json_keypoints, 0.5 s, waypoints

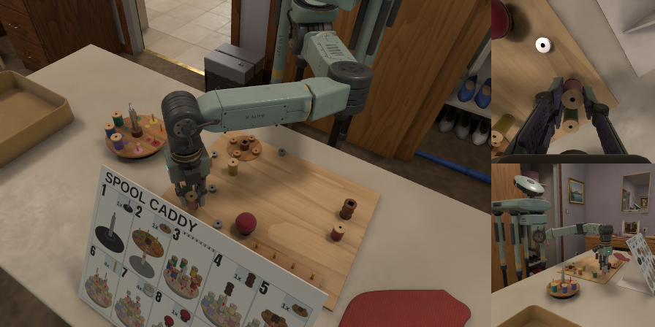R 808 -7 65, 0 0 -100, 80 -60 0, 26. Base. Camera 1168 325 709, -60 -32 -73, -52 85 5
{"arm": {"points": [808.2, -7.1, 185.1, 789.3, 6.4, 65.2, 826.3, -21.4, 65.1]}, "base": [0.0, 0.0, 0.000]}

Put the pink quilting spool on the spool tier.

{"arm": {"points": [814.9, -134.6, 229.9, 799.3, -122.5, 109.9, 829.9, -145.9, 109.8]}, "base": [-0.1, 0.0, 0.000]}
